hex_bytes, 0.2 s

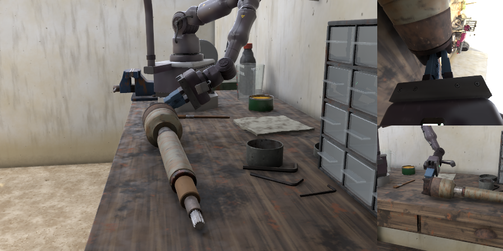R -56 195 1012, -87 49 -9, -48 -87 -14, 9. Camera 1169, -1 25 97, 100 2 0

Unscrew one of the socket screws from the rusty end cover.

7FF8097F7A027F4805BE1
